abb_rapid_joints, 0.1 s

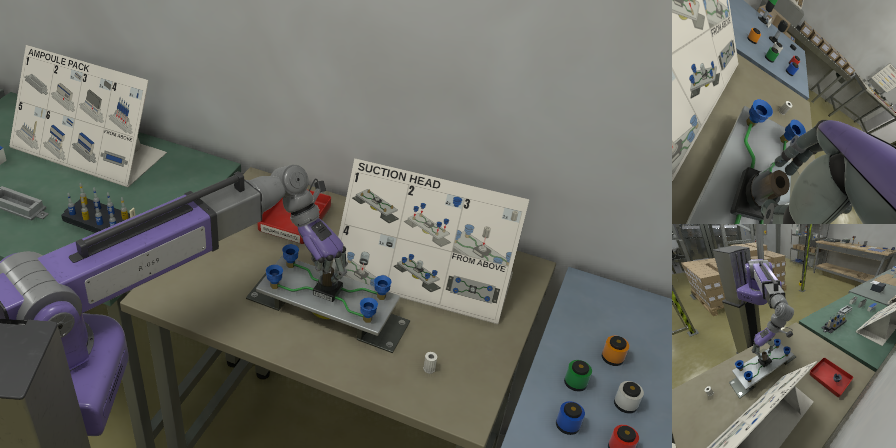R joints 45 89 96 -36 -85 84, 402 -503 131, 0 1 -100, -61 -79 -1, 38, tips 15 20 122, 24 73 123, 6 73 122, -8 29 68, -17 30 59. Torso joints 694. Camera -945 -579 1392, 77 4 -64, 7 -100 3
MoveAbsJ [45.0,88.9,96.3,-36.4,-85.0,84.4], vmax, fine, tool0;
g_MoveTo 37.7;
Set_thumb [15.0,20.3,121.5];
Set_index [23.9,73.3,123.0];
Set_middle [6.3,72.8,122.4];
Set_ring [-8.1,28.8,68.3];
Set_little [-16.6,30.1,58.8];
Set_torso [693.6];

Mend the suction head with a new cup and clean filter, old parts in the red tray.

MoveAbsJ [47.8,89.0,46.6,-30.3,-66.8,57.4], vmax, fine, tool0;
g_MoveTo 23.0;
Set_thumb [17.1,42.9,114.5];
Set_index [22.5,59.8,120.8];
Set_middle [6.0,60.4,118.6];
Set_ring [-8.1,28.8,64.3];
Set_little [-16.6,31.1,57.8];
